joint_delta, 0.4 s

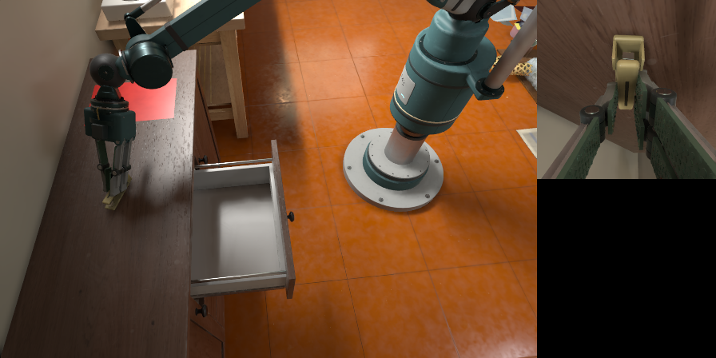R joints -16 63 111 33 69 -62, 1189 483 846, 21 59 -78, -94 33 0, 20. Torso joints 57. Camera 782 995 1617, -3 -53 -85, -100 10 -2

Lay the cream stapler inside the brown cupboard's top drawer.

R493454507492485524480
